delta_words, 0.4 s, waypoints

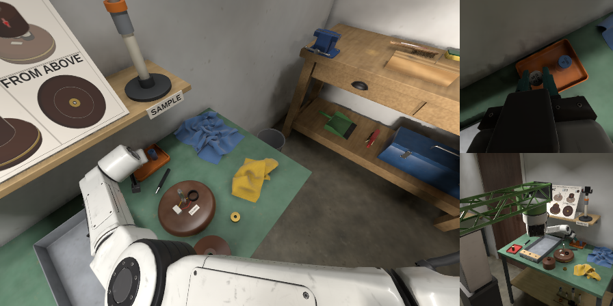R -357 567 387, -33 76 55, 86 0 51, 26. Base. Head -40 53. Camera 632, 0 80 60, 100 0 0

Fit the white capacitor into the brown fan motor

R right 135 up 3 near 13 ccw 27 close 12 B500500500
